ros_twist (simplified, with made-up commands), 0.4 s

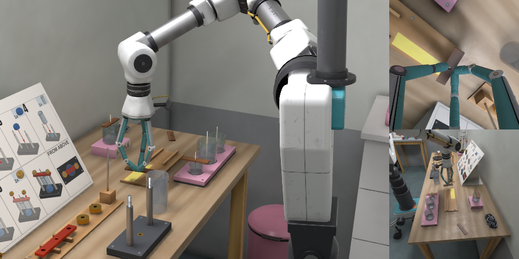R 476 -303 59, 1 1 -100, 0 100 1, 7, tips 0 -18 199, 4 4 199, -5 4 199. Base. Camera -4 1144 755, 21 -91 -36, -97 -23 3

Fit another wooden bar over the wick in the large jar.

twist: {linear: {x: -0.135, y: -0.166, z: 0.074}, angular: {x: 0.02, y: -0.02, z: -0.14}}
gripper: {position: 0.006}
thumb: {thumb_x: 0.000, thumb_y: 0.000, thumb_z: 0.000}
index: {index_x: 0.000, index_y: 0.000, index_z: 0.000}
middle: {middle_x: 0.000, middle_y: 0.000, middle_z: 0.000}
cmd_vel: {linear: {x: 0.000, y: 0.000}, angular: {z: 0.000}}
